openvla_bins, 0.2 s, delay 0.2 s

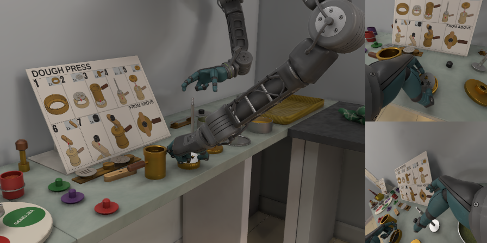R 60 -121 1408, -35 65 -67, -92 -11 38, 96, tips 15 -12 123, 23 106 124, 6 106 125, -10 40 66. L 19 111 1177, 9 62 78, 99 5 -15, 32, tips 16 -14 109, 16 -79 110, 6 -44 65, -10 -43 57. Base. Camera 1215, 1 -96 -28

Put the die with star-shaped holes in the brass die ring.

128 128 128 128 128 128 255 128 128 128 128 128 128 128 128 128 128 128 128 128 125 127 128 128 128 102 128 131 132 128 125 133 128 128 129 128 129 129 128 128 128
